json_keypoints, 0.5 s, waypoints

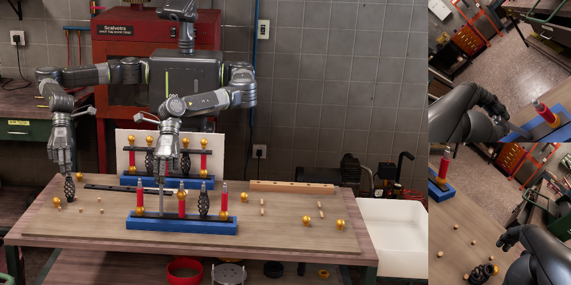R 543 -331 1015, 4 6 -100, 98 17 6, 68, tips 14 5 125, 24 88 125, 7 88 125, -10 41 66, -21 39 60. L 674 2 1052, 9 0 -100, -100 -1 -9, 2, tips 16 -38 125, 24 -54 125, 6 -56 126, -10 -43 56, -22 -41 51. Base. Camera 2193 250 1755, -93 -6 -35, -7 100 3
{"right": {"points": [537.8, -338.5, 1135.0, 499.7, -338.2, 1012.9, 586.7, -323.3, 1017.8], "thumb": [14.4, 4.7, 124.9], "index": [23.7, 88.1, 125.1], "middle": [6.6, 88.2, 125.4], "ring": [-9.6, 40.6, 66.1], "little": [-21.4, 39.3, 59.6]}, "left": {"points": [664.1, 2.4, 1171.2, 663.5, 2.3, 1050.7, 685.5, 2.4, 1052.6], "thumb": [15.7, -38.1, 124.6], "index": [24.3, -54.3, 125.4], "middle": [6.5, -56.1, 125.6], "ring": [-10.0, -42.6, 56.4], "little": [-21.9, -41.5, 51.3]}, "base": [0.0, 0.0, 0.000]}

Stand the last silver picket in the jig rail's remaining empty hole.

{"right": {"points": [537.7, -338.2, 1135.1, 499.4, -338.0, 1013.0, 586.7, -323.1, 1017.9], "thumb": [14.6, 4.9, 124.9], "index": [23.7, 88.2, 125.1], "middle": [6.5, 87.6, 125.4], "ring": [-9.6, 40.6, 65.5], "little": [-21.3, 39.4, 59.6]}, "left": {"points": [664.3, 1.8, 1159.2, 664.7, 1.6, 1038.8, 684.6, 1.7, 1040.6], "thumb": [17.4, -50.9, 120.4], "index": [22.5, -47.8, 123.0], "middle": [6.2, -50.8, 123.2], "ring": [-10.1, -42.1, 56.4], "little": [-21.5, -41.5, 51.2]}, "base": [0.0, 0.1, 0.000]}
